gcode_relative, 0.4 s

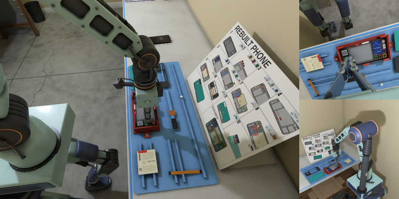R 383 89 40, -1 -1 -100, 0 100 -1, 0. Camera 369 -263 578, 4 63 -78, 99 -11 -3

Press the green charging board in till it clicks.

G91 G1 X-0.5 Y0.2 Z-9.0 A0.0 B0.0 C0.0 S0.2
